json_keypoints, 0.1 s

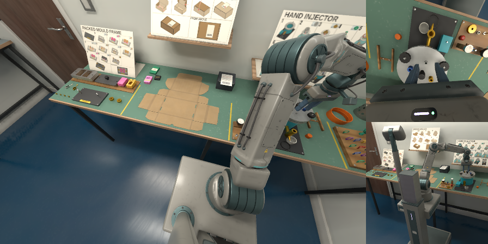R 505 -303 166, 0 0 -100, -32 95 0, 40. Base. Camera -10 168 635, 51 14 -85, 26 -97 0
{"arm": {"points": [504.7, -303.0, 286.4, 514.9, -331.9, 166.5, 495.3, -274.7, 166.3]}, "base": [0.0, 0.0, 0.000]}

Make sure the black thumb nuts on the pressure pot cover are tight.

{"arm": {"points": [504.8, -350.0, 277.7, 518.2, -377.6, 157.8, 492.2, -323.0, 157.6]}, "base": [0.1, 0.0, 0.000]}
